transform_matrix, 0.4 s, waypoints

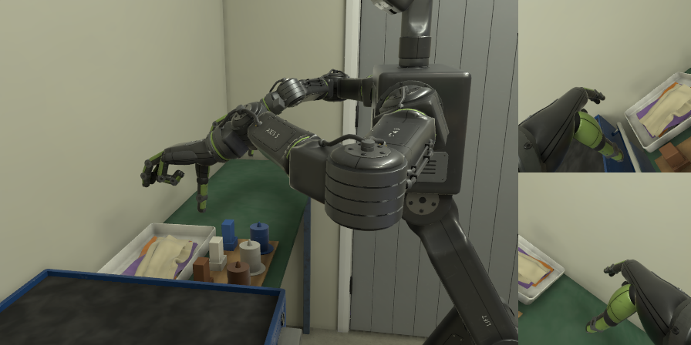R 478 -192 240, 36 3 -93, 93 7 37, 96, tips 15 -12 123, 24 104 125, 7 106 125, -10 40 66, -21 39 60. L 478 254 247, 38 -5 -92, -92 13 -38, 96, tips 15 12 123, 24 -105 124, 6 -106 125, -10 -40 66, -22 -39 59. Base. Camera 151 1067 532, 19 -94 -28, -98 -19 -2
right matrix: -0.080 0.928 0.365 0.478 0.997 0.074 0.031 -0.192 0.001 0.366 -0.931 0.240; gripper: 0.096; thumb: 0.015 -0.012 0.123; index: 0.024 0.104 0.125; middle: 0.007 0.106 0.125; ring: -0.010 0.040 0.066; little: -0.021 0.039 0.060
left matrix: -0.135 -0.915 0.380 0.478 -0.991 0.127 -0.048 0.254 -0.005 -0.383 -0.924 0.247; gripper: 0.096; thumb: 0.015 0.012 0.123; index: 0.024 -0.105 0.124; middle: 0.006 -0.106 0.125; ring: -0.010 -0.040 0.066; little: -0.022 -0.039 0.059
base: 0.000 0.000 0.000

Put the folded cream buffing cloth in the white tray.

done
